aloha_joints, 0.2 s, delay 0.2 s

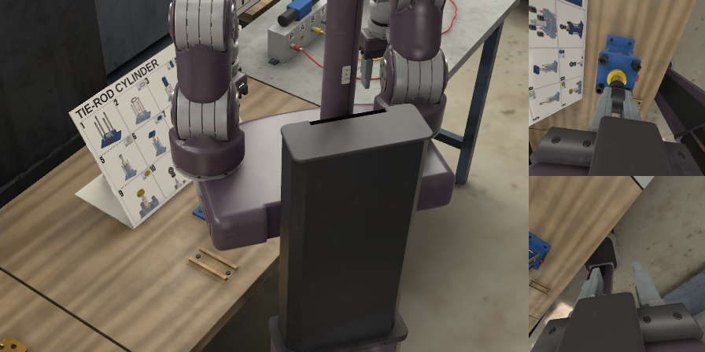R joints 13 21 9 134 1 17 -14, 327 -248 278, -1 1 -100, 1 -100 -1, 48. L joints -18 8 37 119 0 15 -33, 312 104 252, 0 0 -100, -78 -63 0, 18. Torso joints 881. Base. Camera -1011 384 1321, 71 -20 -67, -27 -96 0
[-0.322, 0.148, 0.647, 2.083, 0.003, 0.263, -0.570, 0.19, 0.220, 0.374, 0.153, 2.336, 0.012, 0.289, -0.238, 0.51, 0.881, 0.000, 0.000, 0.000]

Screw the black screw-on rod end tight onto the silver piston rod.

[-0.317, 0.151, 0.651, 2.084, 0.030, 0.255, -0.597, 0.50, 0.220, 0.374, 0.153, 2.336, 0.012, 0.290, -0.237, 0.51, 0.881, 0.000, 0.000, 0.000]
